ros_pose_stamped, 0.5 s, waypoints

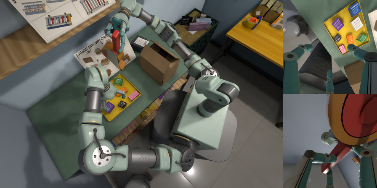R 516 -68 1341, -17 98 -7, -95 -19 -26, 83, tips 0 10 123, 39 38 147, -73 41 146. L 469 117 1118, 0 -1 -100, 92 -39 0, 103, tips 0 60 147, 51 -30 147, -51 -30 147. Base. Camera 180 271 1782, 22 -34 -91, -90 -44 -5
right_pose: {position: {x: 0.5157, y: -0.0675, z: 1.3415}, orientation: {x: -0.617, y: 0.393, z: 0.461, w: 0.502}}
right_gripper: {position: 0.0827}
right_thumb: {thumb_x: 0.0000, thumb_y: 0.0101, thumb_z: 0.1233}
right_index: {index_x: 0.0386, index_y: 0.0381, index_z: 0.1470}
right_middle: {middle_x: -0.0727, middle_y: 0.0413, middle_z: 0.1458}
left_pose: {position: {x: 0.4692, y: 0.1167, z: 1.1184}, orientation: {x: 0.833, y: 0.553, z: -0.004, w: 0.004}}
left_gripper: {position: 0.1032}
left_thumb: {thumb_x: 0.0000, thumb_y: 0.0599, thumb_z: 0.1465}
left_index: {index_x: 0.0515, index_y: -0.0299, index_z: 0.1468}
left_middle: {middle_x: -0.0513, middle_y: -0.0301, middle_z: 0.1469}
base: {forward: 0.0000, left: 0.0000, turn_left: 0.000}

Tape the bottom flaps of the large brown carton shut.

right_pose: {position: {x: 0.5119, y: -0.0807, z: 1.3431}, orientation: {x: -0.616, y: 0.391, z: 0.460, w: 0.505}}
right_gripper: {position: 0.0677}
right_thumb: {thumb_x: 0.0000, thumb_y: 0.0246, thumb_z: 0.1047}
right_index: {index_x: 0.0274, index_y: 0.0086, index_z: 0.1449}
right_middle: {middle_x: -0.0689, middle_y: 0.0252, middle_z: 0.1488}
left_pose: {position: {x: 0.4656, y: 0.1062, z: 1.1212}, orientation: {x: 0.834, y: 0.552, z: 0.001, w: 0.001}}
left_gripper: {position: 0.1034}
left_thumb: {thumb_x: 0.0000, thumb_y: 0.0600, thumb_z: 0.1465}
left_index: {index_x: 0.0517, index_y: -0.0305, index_z: 0.1466}
left_middle: {middle_x: -0.0516, middle_y: -0.0303, middle_z: 0.1469}
base: {forward: -0.0222, left: -0.0693, turn_left: -0.252}
